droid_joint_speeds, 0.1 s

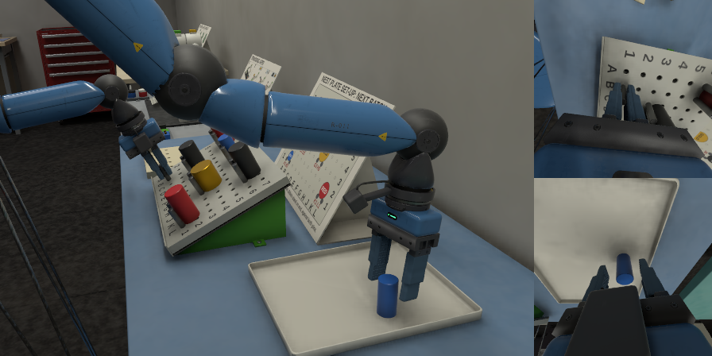R joints 35 35 46 -5 -89 -30, 492 -530 56, -15 1 -99, -9 -100 0, 56. L joints -14 -14 110 3 -71 -97, 426 120 70, 40 -15 -91, 85 -31 42, 11. Torso joints 773. Base. Camera -27 -945 474, 54 76 -36, 81 -59 -4

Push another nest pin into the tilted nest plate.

[0.00, -0.01, 0.04, 0.00, -0.03, 0.00, 0.82, 0.00, 0.00, 0.00, 0.00, 0.00, 0.00, 0.71, 0.000, 0.000, 0.000, 0.00]
